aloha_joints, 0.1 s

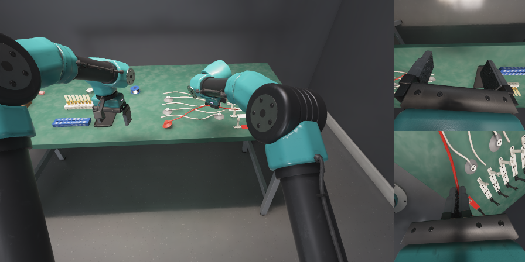R joints -26 60 65 -38 47 151, 816 51 137, 40 2 -92, 89 -26 38, 4. L joints 6 30 92 -24 58 7, 634 411 159, 0 0 -100, 0 100 0, 94. Camera 53 13 659, 74 11 -66, 15 -99 0
[0.097, 0.530, 1.599, -0.411, 1.017, 0.121, 1.00, -0.458, 1.045, 1.143, -0.655, 0.812, 2.641, 0.04]

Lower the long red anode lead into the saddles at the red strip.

[0.097, 0.529, 1.599, -0.411, 1.016, 0.121, 1.00, -0.413, 0.995, 1.214, -0.652, 0.729, 2.472, 0.00]
